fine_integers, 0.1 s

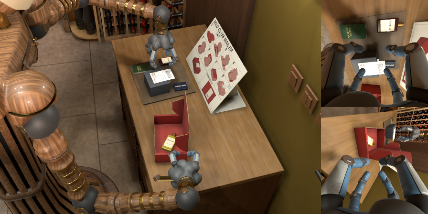R 570 -241 959, 21 84 -50, 77 17 61, 45, tips 0 -33 179, 33 0 178, 0 32 179, -33 0 179. L 637 395 936, -1 -1 -100, 74 67 -1, 96, tips 0 58 179, 57 0 178, 0 -58 178, -58 0 179. Base. Camera 273 -1051 2329, 15 62 -77, 97 -25 0
57013,-24061,95916,-12406,-21860,-13983,4525,0,-3257,17895,3256,12,17849,-23,3228,17859,-3268,6,17890,63726,39532,93568,-12769,-28653,197,9600,0,5792,17852,5721,34,17845,23,-5768,17837,-5760,48,17853,0,0,0

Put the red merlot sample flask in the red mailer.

57007,-24071,95907,-12396,-21856,-13995,4544,0,-3246,17905,3243,4,17853,-9,3182,17874,-3233,17,17921,66168,43967,93546,-12284,-28912,103,9665,0,5819,17858,5756,34,17850,23,-5806,17843,-5794,49,17857,6,9,1
